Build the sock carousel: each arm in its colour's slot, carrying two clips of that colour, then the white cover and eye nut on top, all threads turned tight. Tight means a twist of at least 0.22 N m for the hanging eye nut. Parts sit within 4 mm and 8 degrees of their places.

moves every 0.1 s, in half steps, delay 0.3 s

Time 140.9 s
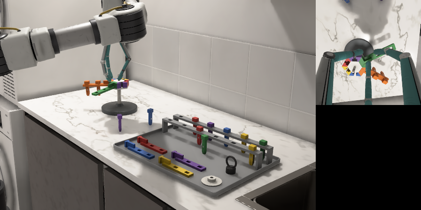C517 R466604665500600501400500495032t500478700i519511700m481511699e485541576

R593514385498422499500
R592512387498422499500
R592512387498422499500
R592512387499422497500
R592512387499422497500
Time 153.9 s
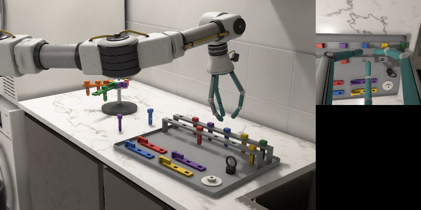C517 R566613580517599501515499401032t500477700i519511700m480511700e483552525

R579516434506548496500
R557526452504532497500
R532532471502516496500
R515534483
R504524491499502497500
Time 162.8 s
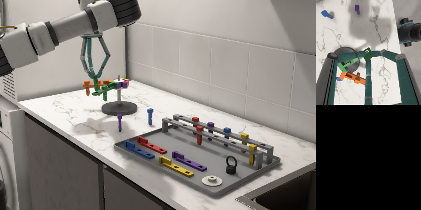C517 R446600658507599485401508510013t500487699i510506699m488508699e478529589

R498512499
R498508499
hold
hold
R499496502
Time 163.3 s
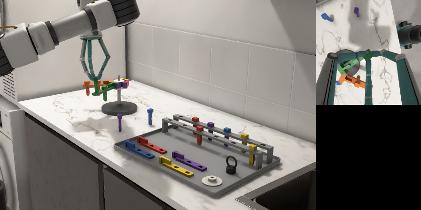C517 R446602658508598481401511511013t500487698i510506699m488508698e477529591

R500488500502498501500
R500486500
hold
hold
hold
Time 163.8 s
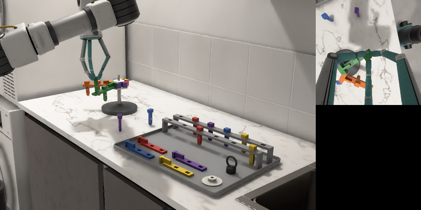C517 R447601658508598482401510511013t500487698i510506699m488508698e477529590

hold
R496498500509498504500
R496498498515496510500
R497506496515496510500
R499514497
R497530501
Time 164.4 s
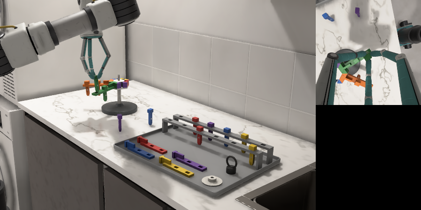C517 R446600658507598484401509510013t500487698i510506699m488508698e478529588

R498544504
R496554503
R497556501
R497544501
R497528501t500508497i494497498m510492495
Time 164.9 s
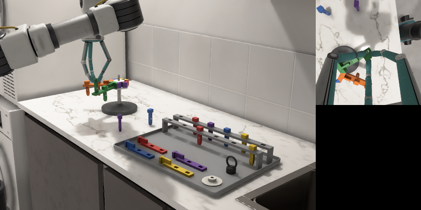C517 R447606658503599489401504509013t500487698i510506699m488508698e481534585

R497512501t500503499i498499499m503497498
Rt500499500i501500500m499500500
Rt500499500i501501500m499500500
Rt500498500i502501500m499501500
Rt500498500i502501500m498501500
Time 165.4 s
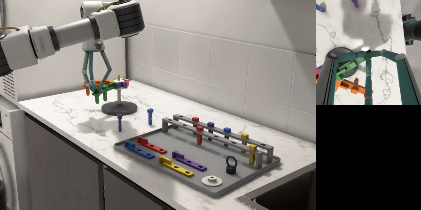C517 R447613658504599489401505509015t500486698i510506699m487508698e481537586

Rt500497500i503501500m498501500
Ri504502500
Rt500498500i504502500m499500500
Rt500498501m498500501
Ri502501501
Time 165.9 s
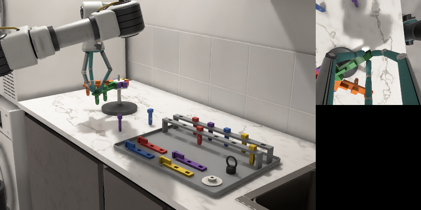C517 R447613658504599489401505509022t500482699i514508699m485510699e481537586

hold
hold
R499480497t500501500i499499500m501500500
R501464494i499500500
R505454485i499500500
R511460472501504498500
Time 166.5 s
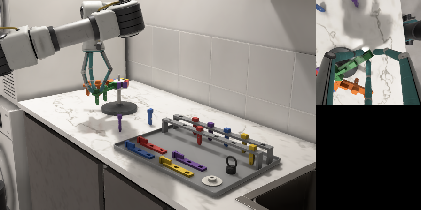C517 R447613658503599489401504509027t500480700i518510700m483510699e481537586

R523478449501508498500
R536496426503516499500
R547514403503524499500
R555524387504530500500e520522363
R559532378505534498500e512526350
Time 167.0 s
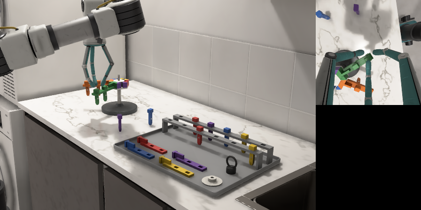C517 R450607651504599490401505513026t500481700i517510700m483510699e483534577

R560534376505536498500e503528342
R560534376505536498500
R560534376504536500500
R560532376504536500500
R560532376504536500500
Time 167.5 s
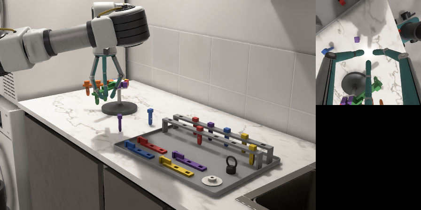C517 R463613627502600494407505535026t500481700i517510700m483510699e486539547

R560532376504536500500
R560534376504536500500
R560534376504536500500
R557536381503534499500
R548540401503528499500
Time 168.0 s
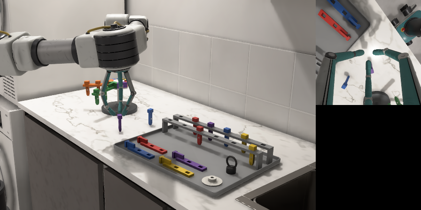C517 R476620602501600498419502558026t500481700i517510700m483510699e478549516

R537546424500520500500
R523548453500512500500
R512542475
R503528490
hold
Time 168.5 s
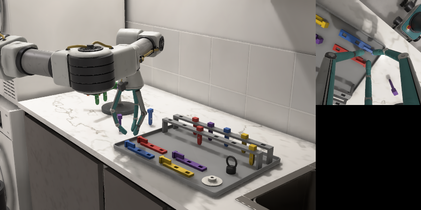C517 R486629583500600500431500572026t500481700i517510700m483510699e467556497

hold
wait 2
R497506501
R497516501
R497522501
R496520500t500503500i497498500m502498500
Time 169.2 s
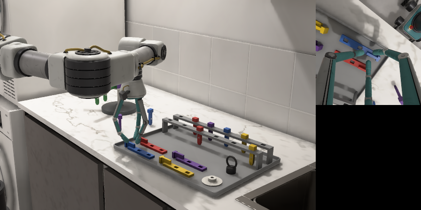C517 R487633582500600500431500573026t500481700i517510700m483510699e467557496

R497512501t500505500i495497500m504497500
R497506501t500505500
R497502501t500505500i495497500m504498500
Rt500505500i495497500m504498500
Rt500505500i495497500m504498500
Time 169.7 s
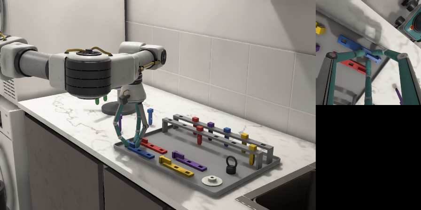C517 R487637582500600500431500573018t500485700i513508700m486508699e467557496

Rt500505500i495497500m504498500
Rt500501500i499499500m504498500
Rt500503499i495497498m505497498
Rt500507497i489494495m510494496
Rt500509496i488494494m510494495
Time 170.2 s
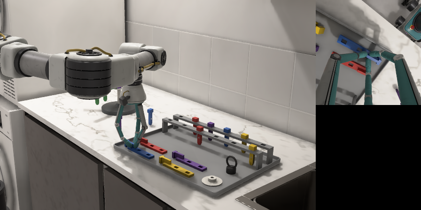C517 R487637582500600500431500573007t500491700i508505700m490506700e467557496

Rt500508497
Ri489495496
R496486503t500506498m510495496
R495464506500498500500
R490442524500488500500e512482512
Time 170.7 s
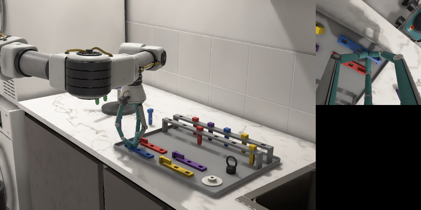C517 R487637582500600500431500573004t500493699i507504699m491504699e467557496

R486424551500470500500e526472535
R481422580500448500500e541464562
R476432604500430500500e554464582
R471442615500418500500e556462596
R470448621500412500500
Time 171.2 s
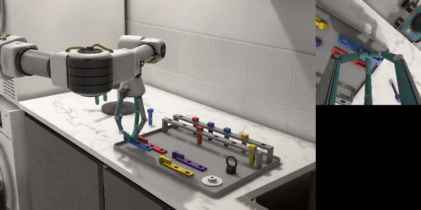C517 R486629586500600500425500566004t500493699i507504699m491505699e471553502

R470450621500410500500
R469450623502410501500
R469452623502412501500
R470452621502412501500e528472611
R470452621503410499500e521470612
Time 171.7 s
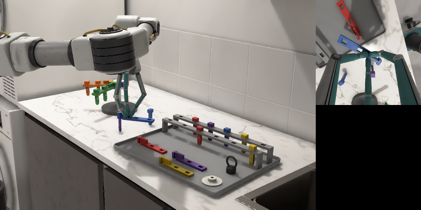C517 R481617610500600499401500514004t500493699i507504699m491505699e482545524

R470450621503410499500e514468613
R470450621503410499500m511496496
R470450621503410499500
R470452621503410499500
R469452620502410501500
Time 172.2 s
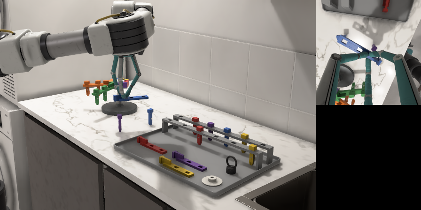C517 R475608634500600500412500453004t500493699i507504699m491505699e486539550

R469456623502410501500
R469466625503410499500
R470478627503410499500
R468488627503410499500
R469494629503410499500
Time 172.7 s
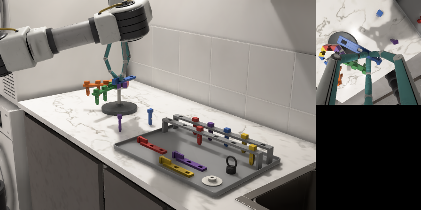C517 R469599659499600500457500410004t500493699i507504699m492505699e484535575

R469496629503410499500
R469500623503420499500
R473504607503436499500
R478514583503458499500
R485526555504476497500i488495495
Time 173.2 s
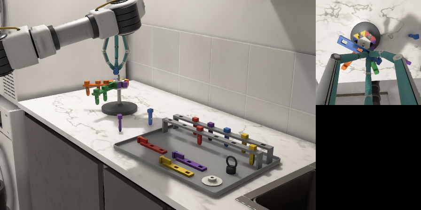C517 R464597686499600500519500402004t500493699i507504699m492505699e475536601

R490536531
R494542513
R496536505
R497522501
hold
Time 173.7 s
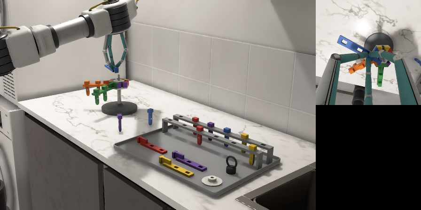C517 R460601700499600501543501410004t500493699i507504699m492505699e470540611

hold
hold
R497502501
R495504502499502497500
R495506502
R495504502
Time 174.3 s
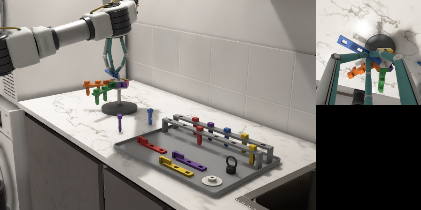C517 R460605700500600501543501410004t500493699i507504699m492505699e470541611

R497508501
R497510501
R497510501
hold
R496500500
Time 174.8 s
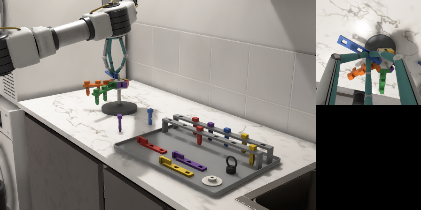C517 R460607700501600501542501409004t500493699i507504699m492505699e470542611

hold
Rt500505498i488496495
hold
R498502499
R498512499
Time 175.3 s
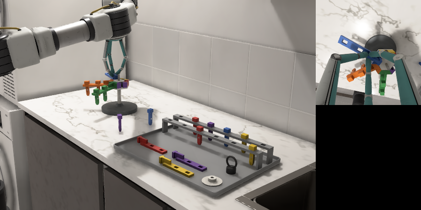C517 R460608700501600501542501409004t500493699i507504699m492505699e470542611

R498520499
R497522501
R497516501t500502499i494498498m506497498
Rt500501500i500500501m501500500
Rt500499500i501501500m499501500
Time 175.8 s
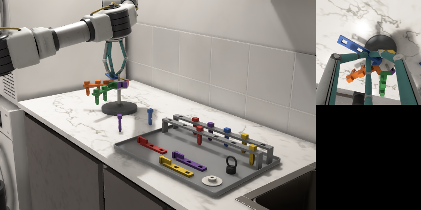C517 R460610700501600501542501409004t500493699i507504699m492505699e470544611

Rt500498500i501501500m499501500
Rt500498500i501501499m498501500
Rt500497500i502501500m498501500
Rt500494500i506503500m495503500
Rt500494500m496502500
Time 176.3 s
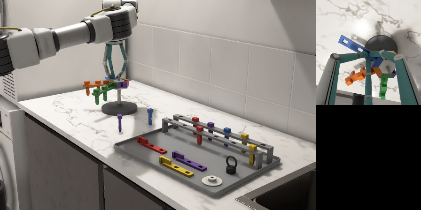C517 R460612700501600501542501409008t500491699i509505700m490506700e470544611

Rt500495501
hold
hold
hold
R497478496t500495500i505503500m496502500
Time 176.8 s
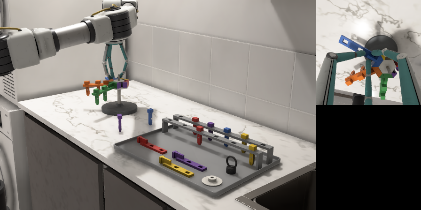C517 R460612700501600501542501409022t500483700i515509700m485509700e470544611

R503458490500502500500e501474489
R517434470500510500500
R531426449500520500500
R546438427500534500500
R555462413500544500500
R563494402499554502500
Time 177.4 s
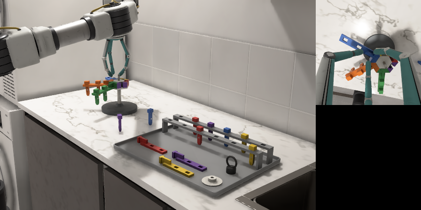C517 R463604697501600501538501408032t500478700i520511700m481511700e472539607

R569516393499562502500
R574534387497566501500
R575544385497568501500
R575550385497568501500
R574552387497568501500
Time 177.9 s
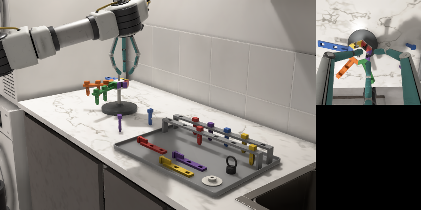C517 R476602677500600501502501400032t500478700i520511700m481511700e481538588

R574552387498568499500
R571550390498566499500
R561550405500554500500
R548550423500540500500e506522432
R531548450
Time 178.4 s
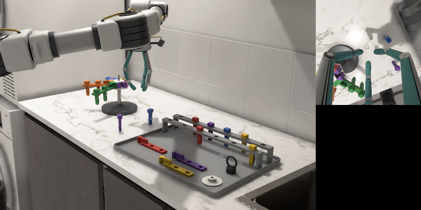C517 R493613654500600500455500411032t500478700i520512700m481511700e487544565

R516542472498512499500
R504528487
hold
R498502499500500500500
R497498501
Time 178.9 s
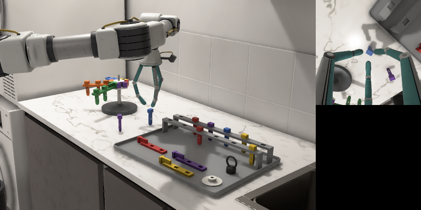C517 R500623643500600500439500421032t500478700i520512700m481511700e488548555

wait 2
R497506501
R497514501
R497522501
R497522501t500504500i497498500m503498500
R497516501t500509500i492495500m505497500
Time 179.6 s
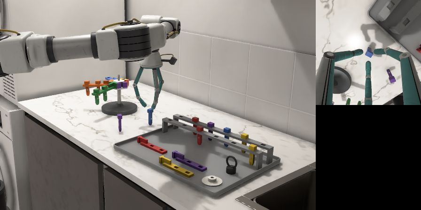C517 R500624643500600500439500421032t500478700i520512700m481511700e488549555

Rt500506500i491495500
Rt500506500i495497500m505497500
Rt500501500m501500500
Rt500505498i494497497m506497497
Rt500508496i489494495m511494495
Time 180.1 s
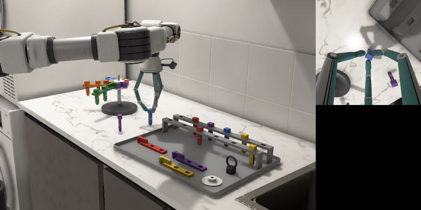C517 R500628643500600500439500421018t500485700i512507700m485508700e488550555

Rt500510496i486492494m515492494
Rm514493495
hold
hold
R494476504i486494495
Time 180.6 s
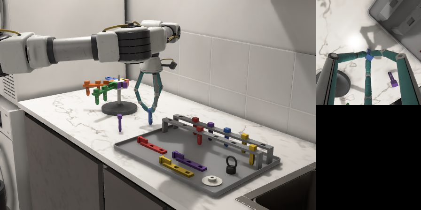C517 R500628643500600500439500421013t500489698i511506699m487507699e488550555

R490454511500498500500
R478428532500488500500
R463416553498478499500
R448414575498466499500
R440418587496458498500
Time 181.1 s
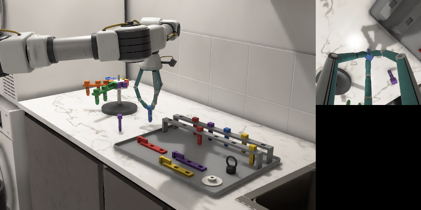C517 R499622645500600500440500420013t500489698i511506699m487507699e488548556

R437422589496454498500
R436424591498452499500e480460592
R436426591498452499500
R436426591498450499500
R438426592498450499500
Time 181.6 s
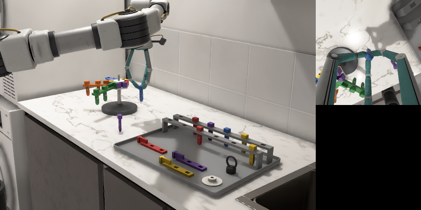C517 R488606661501600498465499406013t500489698i511506699m487507699e485540574

R438428592497452501500
R439430588497454501500
R438438588497454501500t500507498m514494495
R436462591498454499500
R432488596498454499500
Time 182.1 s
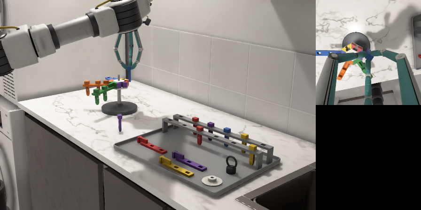C517 R476592679501600497499497400013t500489698i511506699m487507699e477533594

R432518598498456499500
R433536597497458501500
R442544583499466502500
R452544568500476500500
R468542542
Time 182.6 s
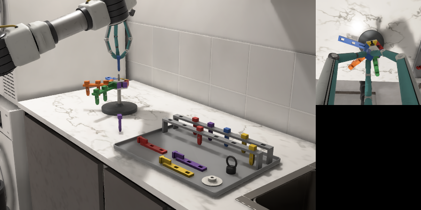C517 R463590698502600495530494405013t500489698i511506699m487507699e465532614

R482538524
R491526509
hold
Ri485494495m515495495
hold
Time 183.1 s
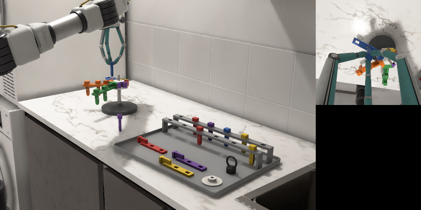C517 R457599708503600495540494409013t500489698i511506699m487507699e459537623

hold
R496502503495498502500
R497504505490498502500
R496512505490498502500
R496518503493500501500
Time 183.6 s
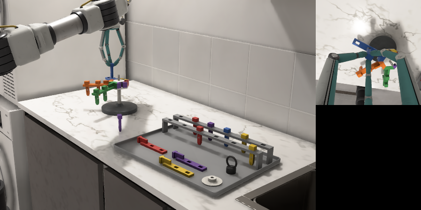C517 R457599708502600495540494409013t500489698i511506699m488507699e459537623

R496532498
R497544496i484495494m514494495
R497554496
R497554496
R499544497
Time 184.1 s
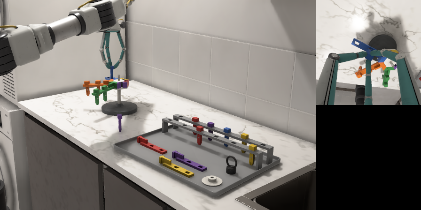C517 R457604708501599490541490409013t500489698i511506699m487507699e457540626

R499528497t500505499i488496496m511495497
R498514499t500502500i496499499m504498499
R496504498t500499500i501500500m500501500
Ri501500500m499501500
Rt500498500i501501500
